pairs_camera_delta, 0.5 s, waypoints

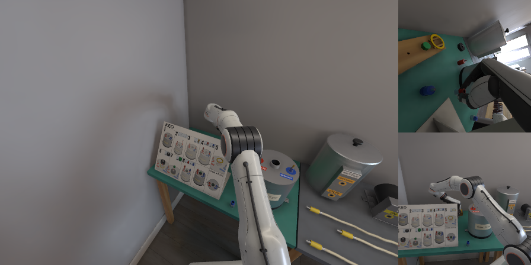R 199 146 922, -4 96 27, 99 7 -8, 2, tips 21 51 176, 23 84 178, 9 63 90, -14 58 80, -31 59 73. Base. Camera 787, 0 -79 -61

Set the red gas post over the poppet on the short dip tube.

position x=+4 y=-91 z=-80 rotation rx=-0.5 ry=-4.9 rz=-4.0 grip=-1 thumb thumb_x=+1 thumb_y=+10 thumb_z=-3 index index_x=+1 index_y=-10 index_z=-3 middle middle_x=+0 middle_y=+1 middle_z=-1 ring ring_x=-1 ring_y=+3 ring_z=-1 little little_x=+0 little_y=+1 little_z=-1 | base forward=+0 left=+0 turn_left=+0.0
